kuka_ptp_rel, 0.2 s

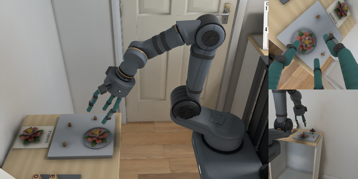R joints 32 -29 -16 135 -8 36 75, 518 -101 167, 51 -2 -86, 86 5 51, 70. Torso joints 689. Base. Camera 375 697 871, 1 -80 -60, -100 1 -2

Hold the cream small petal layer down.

PTP_REL {A1 5.81, A2 -10.85, A3 -0.99, A4 0.19, A5 -5.39, A6 -1.15, A7 9.47}
